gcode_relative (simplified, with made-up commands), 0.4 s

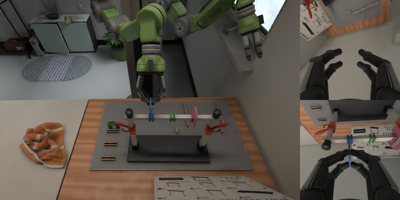R 636 70 369, 58 -1 -81, 2 100 1, 0, tips 18 -8 145, 18 6 144, -18 7 144, -18 -7 144. L 421 483 407, 44 37 -82, -87 41 -29, 40, tips 18 28 146, 18 -28 146, -18 -27 146, -18 28 146. Base. Camera 999 80 786, -66 -2 -75, -2 100 -2

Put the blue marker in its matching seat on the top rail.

T1 G91 G1 X-0.1 Y1.0 Z-14.5
T2 G91 G1 X0.0 Y0.0 Z0.0 A0.0 B0.0 C0.0 S40.1
